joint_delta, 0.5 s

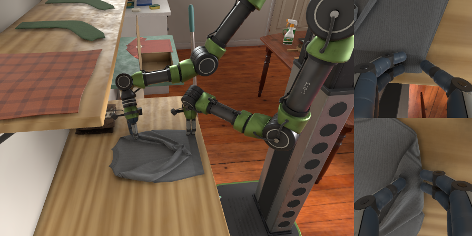R joints -4 27 57 40 -92 80, 607 -111 23, 0 0 -100, 23 -97 0, 22, tips 0 -20 146, 12 19 146, -12 19 146. L joints -44 0 95 30 -67 129, 357 -112 21, 0 0 -100, 0 -100 0, 22, tips 0 20 145, 12 -19 146, -12 -20 146. Torso joints 709. Base. Camera 503 767 784, -8 -78 -61, -99 11 -1

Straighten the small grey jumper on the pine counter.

R500505479500512490501t500500500i500500500m500500500 L501501484504512491499t500500500i500500500m500500500 B500500500
